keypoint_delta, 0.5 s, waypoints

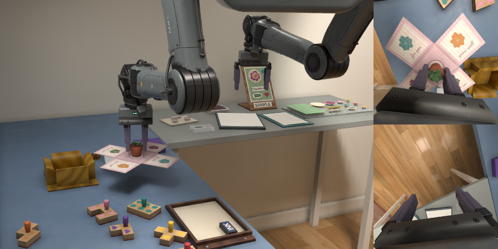R 233 324 1535, 0 100 0, -100 0 -7, 94. L -140 447 1233, 0 100 0, -99 0 -11, 38. Base. Camera 561, 1 29 96, 100 -2 0

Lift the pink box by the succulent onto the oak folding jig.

R500500500 L358485515515500471482500527 B500500500
